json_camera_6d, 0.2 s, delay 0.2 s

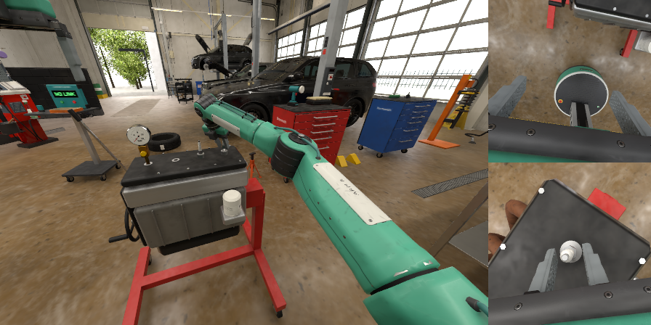R -98 -80 762, 19 61 77, 89 21 -39, 33. L -401 -173 320, 0 88 47, 95 -15 28, 110. Camera 335, 0 -88 -47
{"right": {"position": [-0.098, -0.080, 0.762], "rotation": [0.405, -0.760, 0.509, 0.894, 0.212, -0.395], "gripper": 0.033}, "left": {"position": [-0.401, -0.173, 0.320], "rotation": [-0.318, -0.445, 0.837, 0.948, -0.148, 0.281], "gripper": 0.110}}

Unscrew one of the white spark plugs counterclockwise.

{"right": {"position": [-0.098, -0.079, 0.763], "rotation": [0.498, -0.736, 0.459, 0.833, 0.257, -0.491], "gripper": 0.000}, "left": {"position": [-0.400, -0.173, 0.320], "rotation": [-0.318, -0.445, 0.838, 0.948, -0.146, 0.282], "gripper": 0.110}}
